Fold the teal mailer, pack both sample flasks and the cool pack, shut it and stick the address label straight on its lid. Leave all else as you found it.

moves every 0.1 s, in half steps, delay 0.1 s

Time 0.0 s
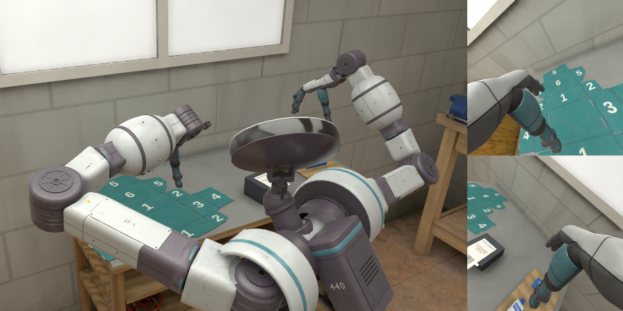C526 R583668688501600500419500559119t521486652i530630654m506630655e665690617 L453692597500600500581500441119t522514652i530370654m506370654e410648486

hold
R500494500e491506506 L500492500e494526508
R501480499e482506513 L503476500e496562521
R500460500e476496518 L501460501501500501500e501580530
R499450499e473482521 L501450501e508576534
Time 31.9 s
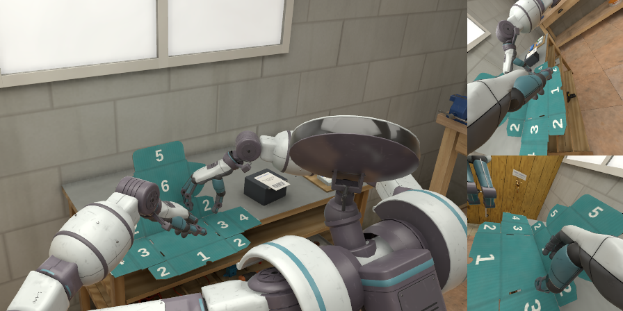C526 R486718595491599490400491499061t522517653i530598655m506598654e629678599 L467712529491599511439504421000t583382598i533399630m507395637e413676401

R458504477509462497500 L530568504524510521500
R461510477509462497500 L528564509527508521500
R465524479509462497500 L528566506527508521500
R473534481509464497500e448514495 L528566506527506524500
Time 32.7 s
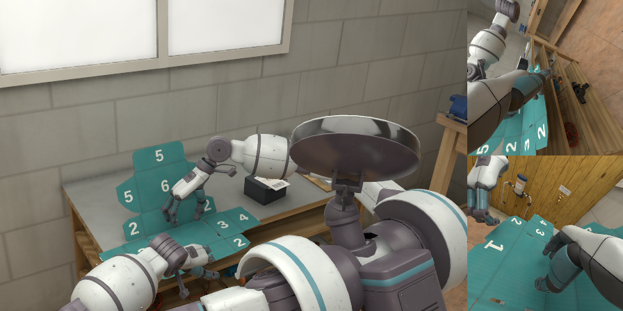C526 R474727588498600498414497449061t522517653i530598655m506598654e607683599 L476737531466583545427507432000t583382598i533399630m507395637e417685393

R500540500 L507572507527508524500
R501540499 L503568506525506523500
R500528500 L500546503517504514500m500499501
R500526500t501501500 L497522503
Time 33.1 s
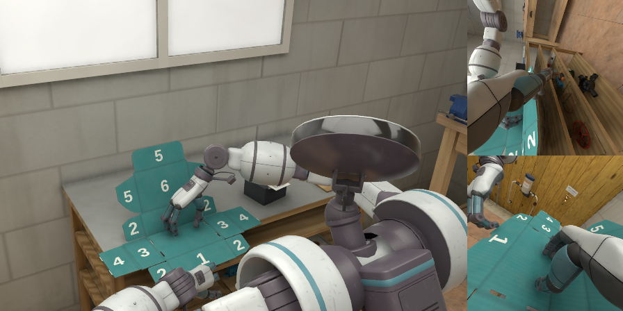C526 R474733588498600500416498445061t521517653i530598655m506598654e605686598 L478750533457567561422507438000t583382598i533399630m507396637e420696390

hold
Rt502502501 L499502504
hold
Ri499500499
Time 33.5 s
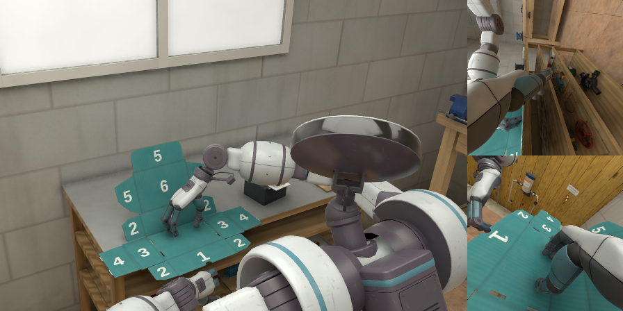C526 R474734587499600500417499445061t520517653i530598655m506598654e605686598 L478753533456564563422507438000t583382598i533399630m507395638e421698389

Rt502502501
L497502503
hold
Rt502502500
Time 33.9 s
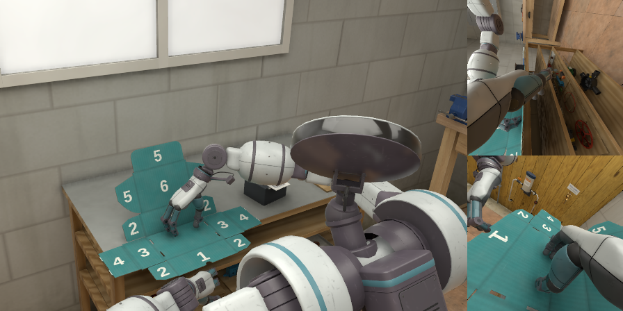C526 R474734588500600501416501445060t521517653i529598654m506598654e604686598 L478753533456564563422507438000t583382598i533399630m507395638e421698389

Rt503502500
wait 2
L491488511
Rm500499500 L487474518
L489464517496500499500
L493464510492500494500
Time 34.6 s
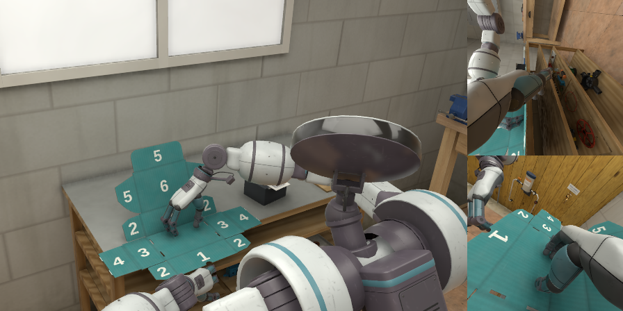C526 R474734588500600501417500445060t521517653i529598654m506598654e604686598 L476750535456564563422507438000t583382598i533399630m507395638e421697390

L493456510489500491500
Rt503503500 L490454513485500490500m499500500
L489458514482498487500m498500500e483462528
L489466517480498486500
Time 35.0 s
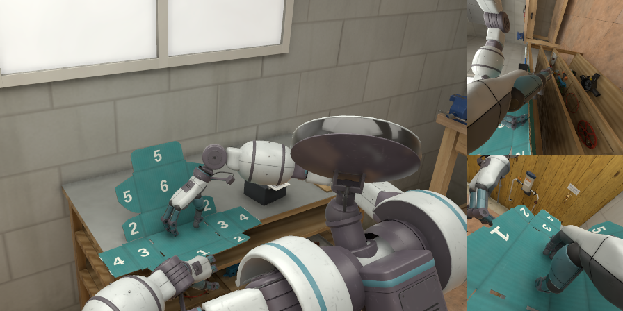C526 R474734588500600501417500445060t521517653i529598654m506598654e604686598 L476742536459570559421506439000t583382598i533399630m508395638e418691393

Rt503503501i501500501 L489472517480498486500
L489476517482498487500
L486478520480496486500m498499500
L483478523480496486500
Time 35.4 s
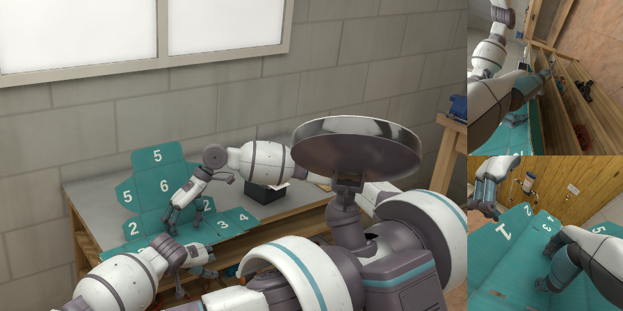C526 R474733588500600501417500445060t521518653i530598655m506598654e605686598 L475736538466580549421505438000t583382598i533399630m507395637e415686399

Rm500501500 L481478524479498484500
Rt504503500 L481478524480498486500
L477478534483498489500
L471478542489498491500
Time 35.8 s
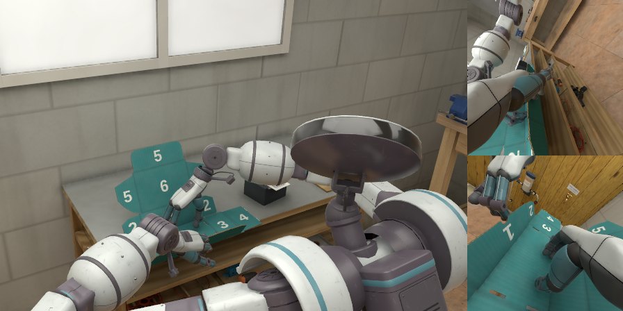C526 R474733588500600501416500445060t521518654i530598655m506598654e605686598 L472732541474588539422504438000t583382598i533399630m506394637e414683405

Ri500500499 L467484549
L464494549497496497500e497498540
L469502545
L473508538
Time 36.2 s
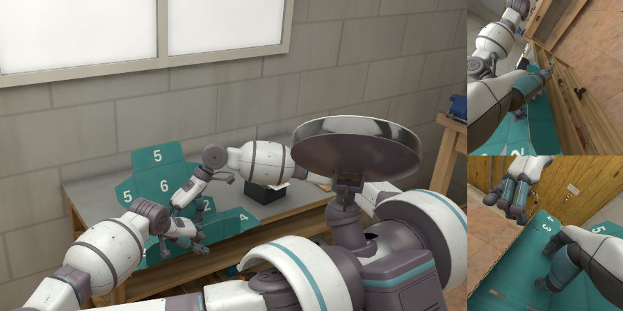C526 R474734588500600501417500445060t521518653i530598654m506598654e605686598 L467729549477591534422504437000t583382598i533399630m506395637e413683414

L477512531
L483512523m500500501
L494506506
Rm500499500 L507498487
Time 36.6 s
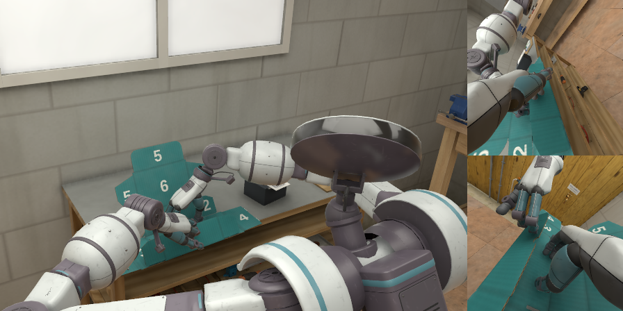C526 R474734588500600501417501445060t521518653i530598654m506598654e604686598 L463730554477591533422504437000t583382598i533399630m506395637e412684418

L520494466
L530498454m501499501
Ri500500501 L539512442
L540522435497498497500
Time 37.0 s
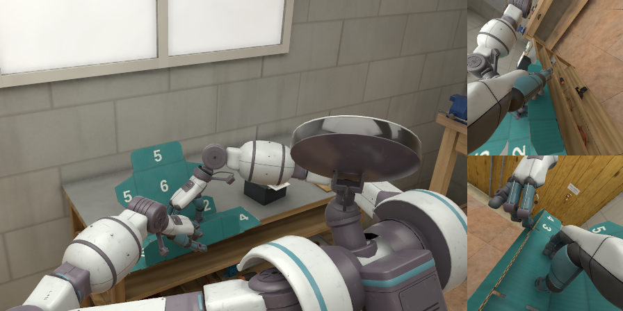C526 R474734588500600501417501445060t521518653i530598654m506598654e604686598 L467728548477591534423504437000t583382598i533399630m506395638e413683413

L509508438494488483500e506478432
L468482445490476467500m500500499
L441466452488468456500
Rm500501500 L437466453488466453500
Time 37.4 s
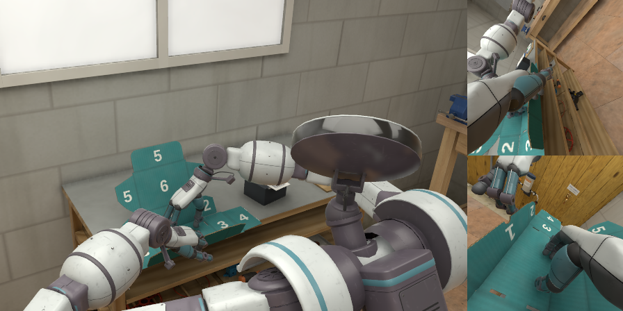C526 R474733588500600501417500445059t521518653i530598655m506598654e605686598 L470729536484594530429509430000t583382598i533399630m507394638e414679400

L431468459488466453500
L428470464489466455500
L421474474488468456500
L417480484488468456500
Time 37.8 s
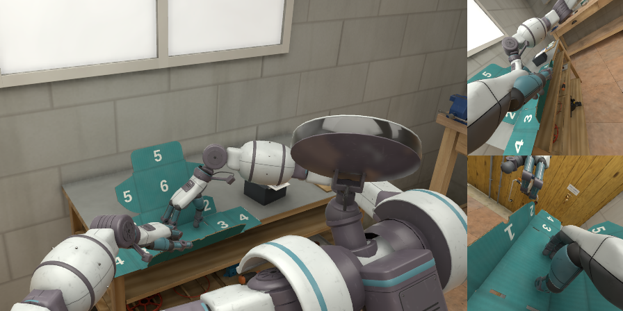C526 R474733588500600501417500445060t521518653i530598655m506598654e605686598 L458722526509597521453523415000t583382598i533399630m507394637e418672383

L415490502488468456500
Ri500501499 L418504522488466456500
L429518545488466456500
L440530559488466456500e487528541
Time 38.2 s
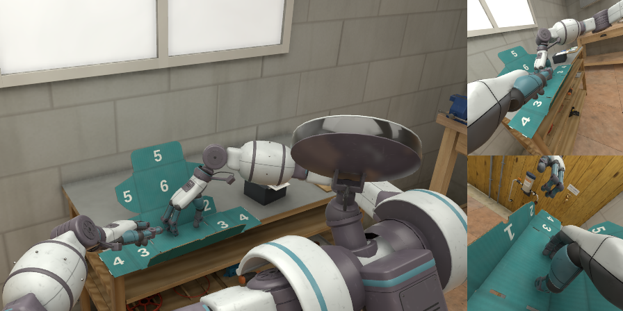C526 R474734588500600501417500445060t521518653i530598655m506598654e605686598 L443719525534592518481526405000t583382598i533399630m507394637e419671379

L454540568488468456500e486532551
Ri500500501 L461542569489468458500e487532552
L466542571489466458500
L467544569489466458500
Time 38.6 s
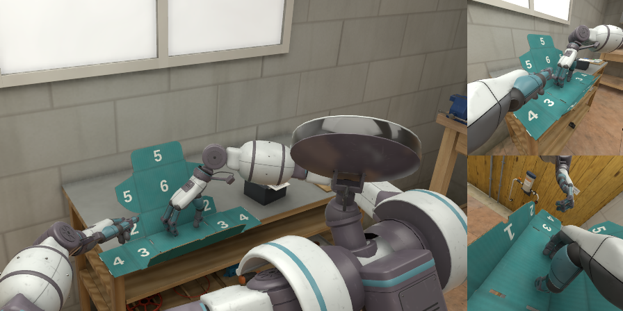C526 R474734588500600501417501445060t521518653i530599654m506598654e604685598 L433725537557579521510518402000t583382598i533399630m507394637e416677389

L468544571489466458500
Ri500499500 L471544565489468460500
L481530544493478476500
Rt503503501
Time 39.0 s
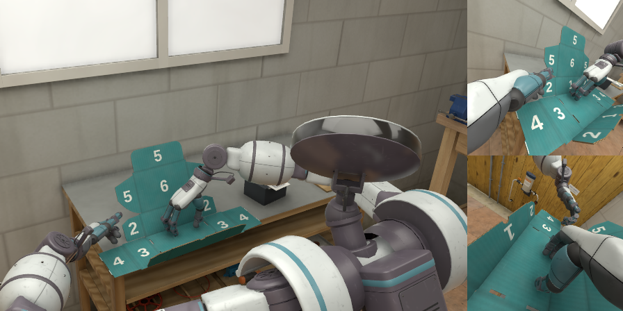C526 R474734588500600501417500445060t521518653i530598655m506598654e605686598 L427732551573561531536503407000t583382598i533399630m507394637e415685399

L501504504500498500500
L501502501
hold
Lt504503501i500498501
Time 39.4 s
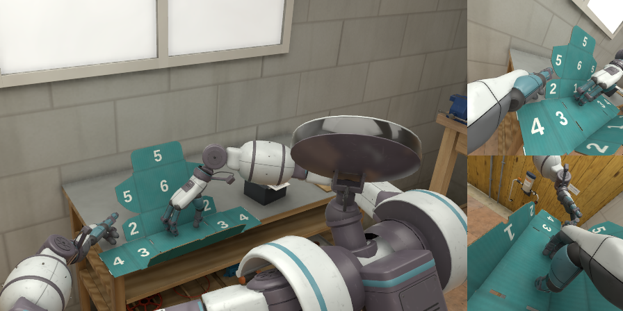C526 R474733588500600501417500445060t521518654i530598655m506598654e604686598 L427733553574559533540501408000t583382598i533399630m507394637e415686400

Lt521531516i500487506m500492502
Lt518575536i498463507m499478500
Rt504503500 Lt485614544i497452502m499466500
Lt433627523i497457494m499462496
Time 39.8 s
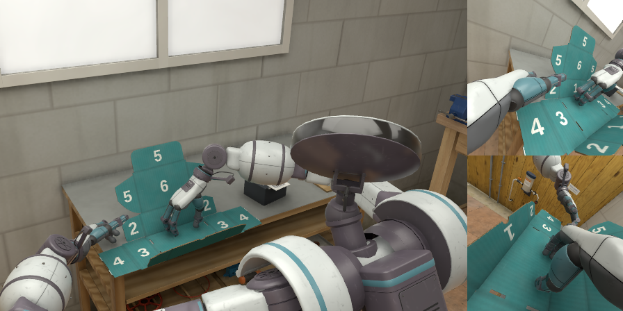C526 R474733588500600501417501445060t521518654i530598655m506598654e604686598 L427733553574559533540501408030t604428624i532374638m507380639e415686400

Lt424590503m499474496
Lt444550486i500490495m500480493
Ri499500499 Lt476521486m500488495
Lt496510492
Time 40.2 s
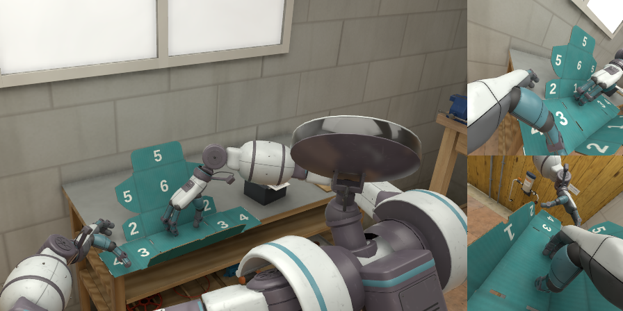C526 R474733588500600501417500445060t521518653i530598655m506598654e604686598 L427733553574559533540501408119t527538636i530341631m506345633e415686400

Rt504503500 Lt497504495
Ri500501500 Lt496501497
Ri501500501 L508504511t497500499
L527508524e497500517
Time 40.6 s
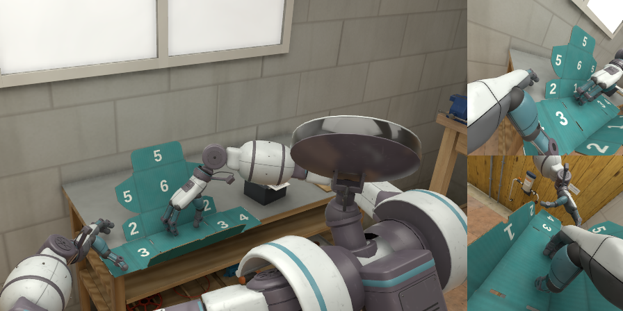C526 R474734588500600501417501445060t521518653i529598654m506598654e604685598 L427733553574559533540501408119t521544630i530341630m506340631e415686400

L542512537e496502527
L548514543e496504533
Rt503503500 L545512523500498500500
L540504489
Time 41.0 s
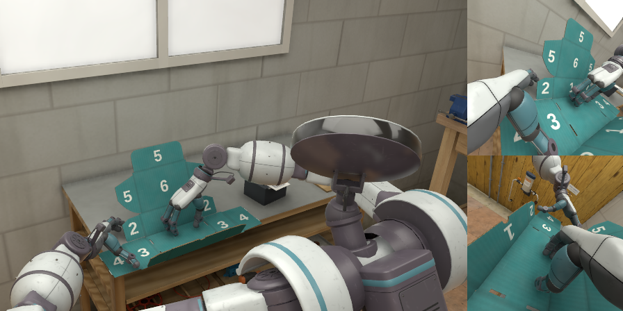C526 R474734588500600501417500445060t522518653i530598655m506598654e605686598 L435735560574559533540501408119t521544630i530341630m506340631e414686405

R501524499 L536500462500496500500
L536498454500496500500
L541498456500496500500
Ri500501500 L544498462i499501501
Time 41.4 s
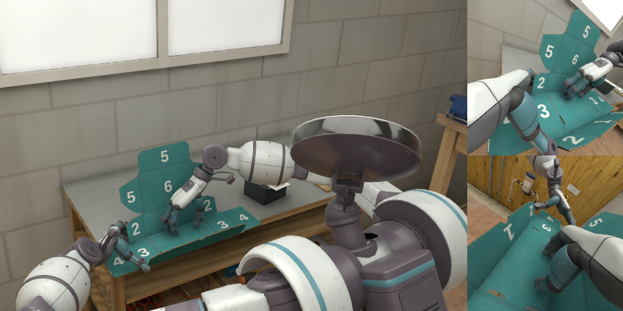C526 R474734588500600501417500445060t522517653i530597655m506598654e605686598 L443735553573559535543502410119t521544630i530340630m506340631e415683399

L548496469499498499500
L551494475500498497500
L535498493499496499500i500502502e499482493
L500502525500496500500e493492524
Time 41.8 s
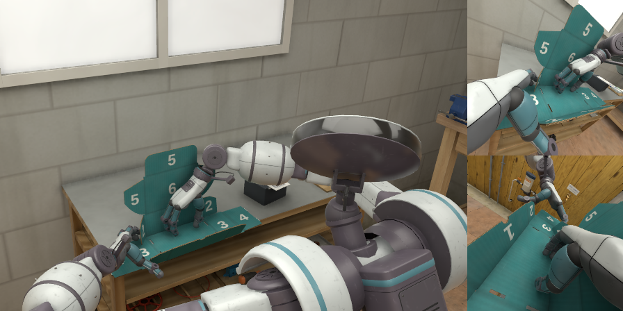C526 R474734588500600501417500445060t522518653i530598655m506598654e605686598 L453733546572559537545501411119t521544630i529339629m506340631e416679392

L471506554500496500500i501503503
L460512565
L459508563500498500500
L461504561500498500500i501500500
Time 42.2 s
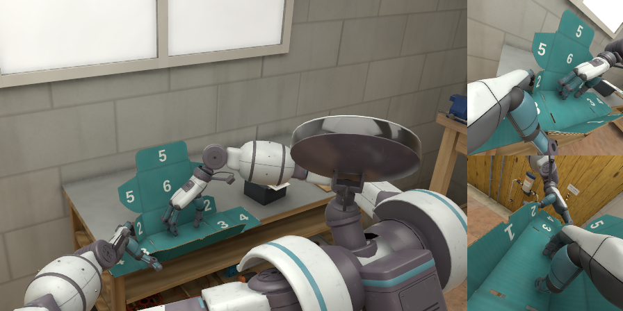C526 R474734588500600501417500445060t521518653i530598655m506598654e605686598 L448734556571558539547501412119t521544630i530341632m506340631e414680399

L469500559500496500500i500499499
L476502561
L481500564i500499499
Rt503504501i501501500 L491498565499498501500e495502561
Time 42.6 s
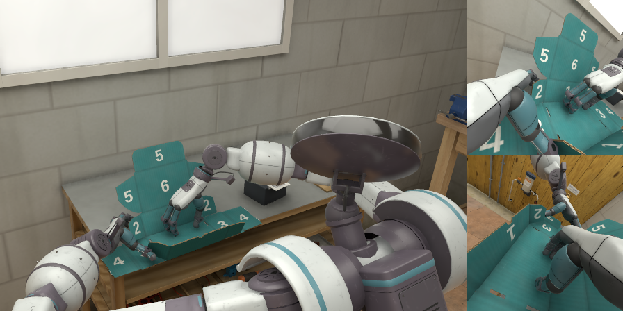C526 R474734588500600501417500445060t521518653i530598655m506598654e605686598 L442734568571558540549501413119t521544630i530341631m506340631e413684409

L511500537503498503500e497496531
L535506485510500507500e500492480
L553514439514502509500t500501500e503492438
Ri499500500 L560512424517504509500e506494426
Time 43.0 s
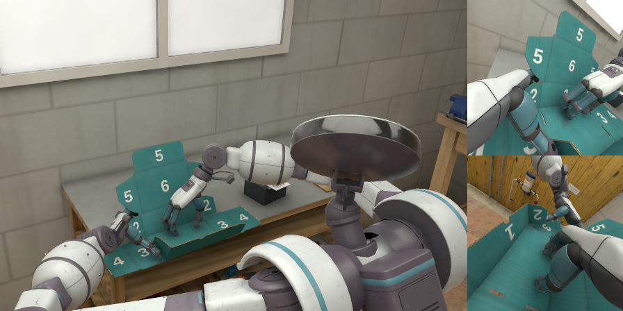C526 R474733588500600501417501445060t522518654i531599655m506598654e604685598 L446734571569559542548506413119t521544630i530340631m506340631e413685415

Rt502503500 L550512442516502507500e505488445
L527514473508496503500e500480477
Ri500499500 L513506499503494500500e497480500
L510506504500494500500t500499499e501506501
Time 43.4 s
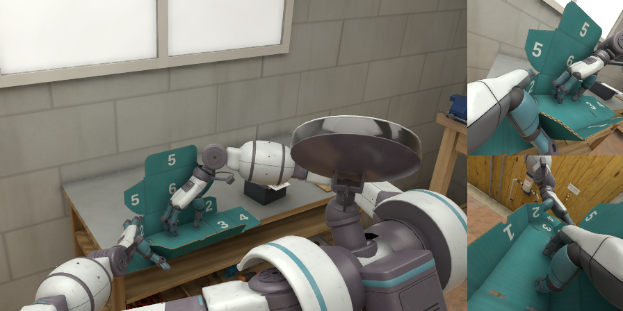C526 R474734588500600501417501445060t521518653i530598655m506598654e604686598 L454736561566558548549516414119t521545630i530339630m506340631e413681404

L508506503500494500500t499499500e507532490
L508508506500492500500t500499500i501502501e513554487
L507508507501490501500e516560485
Ri499499500 L504508507501488501500i501503502e517560486
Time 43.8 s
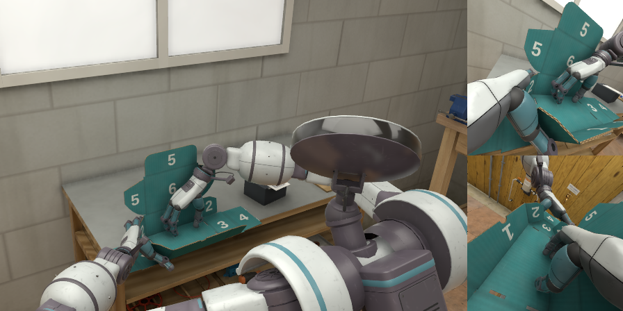C526 R474734588500600501417500445060t521518653i530598655m506598654e605686598 L455736562563558552553516417119t521544630i530338629m506340631e415686403

L503508506501490501500t500501499i501503502e513542490
Le507522496
Li500504502
Lt501501499i500504503
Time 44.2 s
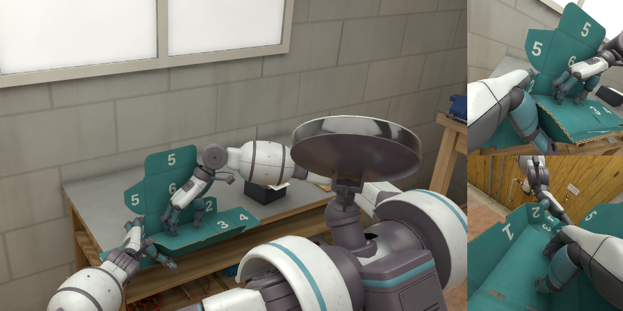C526 R474734588500600501417500445060t521518653i529598654m506598654e605686598 L456736563560557556557518420119t521544630i530339629m506340631e417694401

hold
hold
R501524501492502500500i501500500 L496494504492500494500t501500500i500501502m500502503
R500524503486502497500 L493484510485500487500i500500501m500506506
R500524503483500494500t503504500 L489476511480500486500m500509509
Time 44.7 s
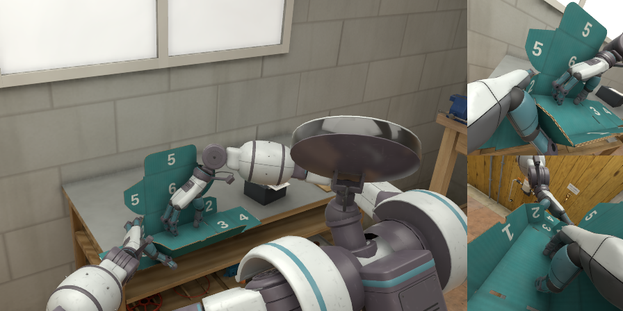C526 R474734588501600499416501445060t521518653i529598654m506598654e604686598 L455735563561557554558514420119t521545630i530340631m506340633e416693401

R500522500483500494500 L490478513482500487500t501500500i500500499m500511509
R500522500484502496500e490512496 L493484510489500491500m500511509
R500524500486502494500m500500501 L497494506m500511509
R501524499 L499498501497500500500m500511508
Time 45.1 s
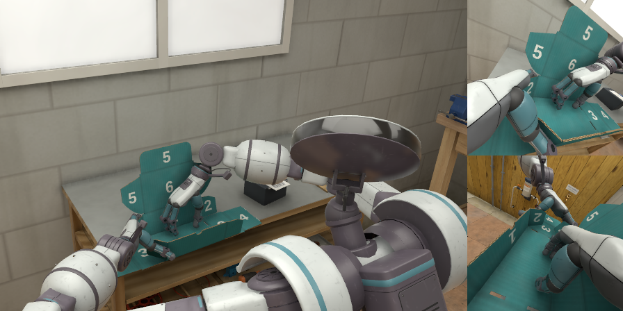C526 R474733588505599490416499445060t521518653i530598655m506598654e601686597 L454731564566557549558502419119t520545629i530340630m506353644e414684405

Rm500500502 L497502503497500500500t502496503i500503502m500501499
R503524497496500499500t504505500 L497502503t501495504
L497504503t501493506i500505504m500501498
Rt504505500 L494502503i500503503m500503501
